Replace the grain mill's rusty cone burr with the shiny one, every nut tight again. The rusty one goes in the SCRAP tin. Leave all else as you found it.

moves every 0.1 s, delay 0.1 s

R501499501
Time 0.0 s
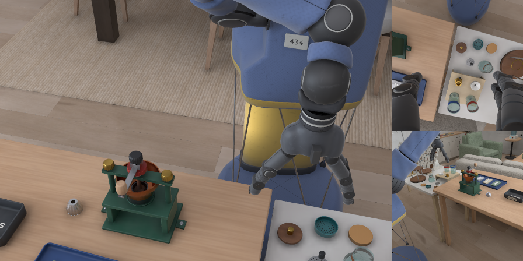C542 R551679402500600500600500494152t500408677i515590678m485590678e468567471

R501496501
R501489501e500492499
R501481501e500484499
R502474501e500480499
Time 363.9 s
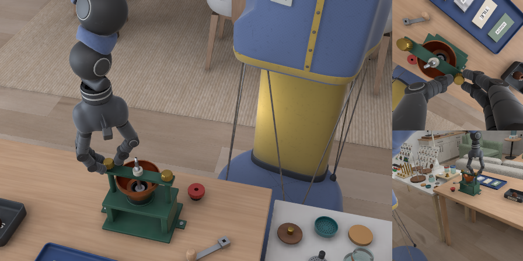C542 R450688430500600500404500472017t500480676i515520678m485519678e423549524

R502498499500538500500
R502498499500546500500t500507498m500494498
R501498499500549500500t500508497i500494498m500493497e491514499
R501498499500550500500t500509497i500493498m500492497
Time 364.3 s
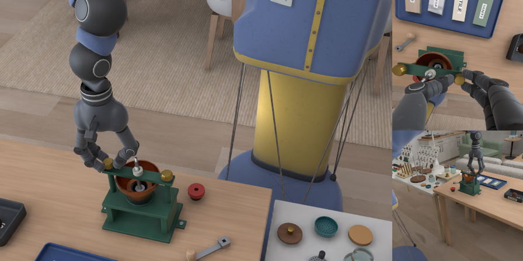C542 R450688430500600500405500533014t500482676i515519678m485518678e417557525

R501498499500550501500
R500498499500550501500t500509497i500492498m500491498e493514498
R500498499500550500500
R500498500500550500500m500492497
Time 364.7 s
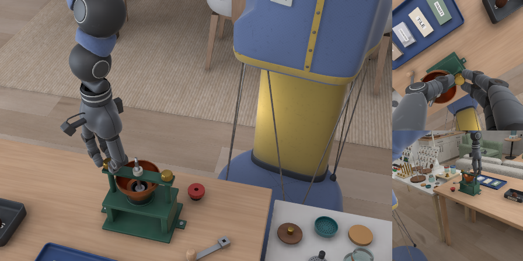C542 R450688429500600500453500588013t500482676i515518678m485518678e414562525

R500498500500549500500e493513499
R500498500500549500500
R500498501500550500500e494512499
R501498501500550500500
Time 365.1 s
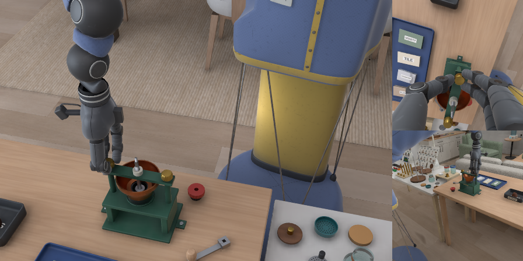C542 R449688429500600500517500599013t500482676i515518678m485518678e411566526

R501498501500550500500
R501498501500549500500e495512499
R501498501501549500500
R502498501501548500500
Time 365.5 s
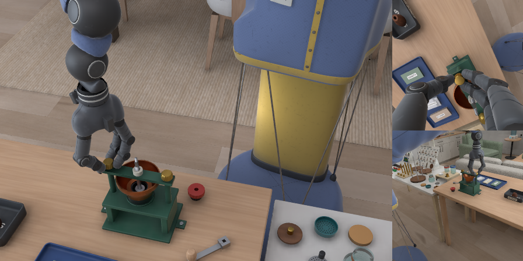C542 R449688430500600500584500554013t500482676i515518678m485517677e408572526

R502498501500548500500e495511500
R502498502500548500500
R502498502500547500500e496510500
R502498501500547500500
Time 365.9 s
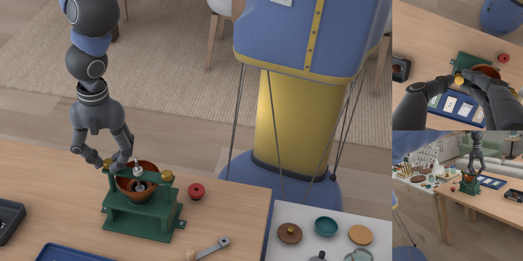C542 R448688430500600500600500493013t500482676i515518678m485517677e406575527

R503498501500547501500
R503498501500548500500e496509500
R503498501500548500500
R503498501500547500500t500510496m500494498
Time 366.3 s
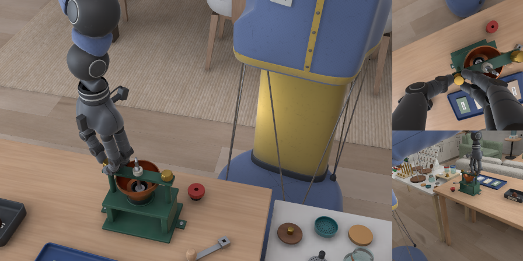C542 R449688431500600500564500423013t500481676i515517678m485517677e404579527

R503498500500547500500e497509499
R503498500500548500500
R504497500500548500500e498508499
R503498500500544500500e500502499
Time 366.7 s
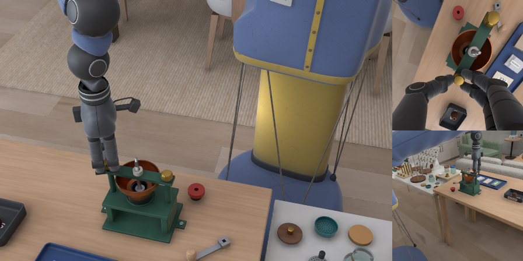C542 R449688431500600500507500400013t500481676i515517678m485517677e404582527

R503498500500535500500e504490499
R503498500500525501500e506484500
R502497500500512501500
R502497500500503500500
